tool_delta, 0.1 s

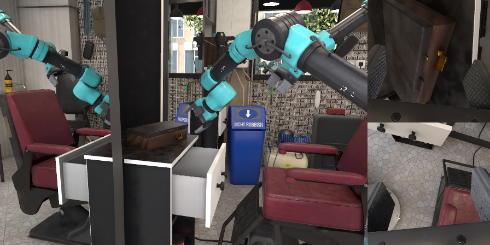R 378 70 1155, -60 79 10, -10 -19 98, 94. L 42 219 1177, -59 64 48, 50 77 -41, 94. Camera 509, 0 19 98, 100 -1 0

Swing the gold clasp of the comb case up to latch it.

L486502510500500500500
